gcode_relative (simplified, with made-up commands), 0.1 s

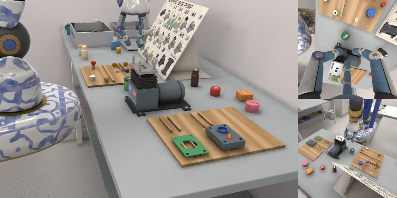R 425 137 170, 1 -1 -100, 99 -17 1, 30, tips 0 -23 146, 20 12 145, -20 12 145. Base. Camera 167 -825 406, 28 87 -40, 96 -29 3

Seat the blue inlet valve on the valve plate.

G91 G1 X1.2 Y14.6 Z-7.7 A0.1 B0.2 C10.6 S19.3
M100 (thumb) 0.0 5.0 -1.4
M100 (index) -6.7 -4.5 -2.7
M100 (middle) 6.8 -3.6 -2.7
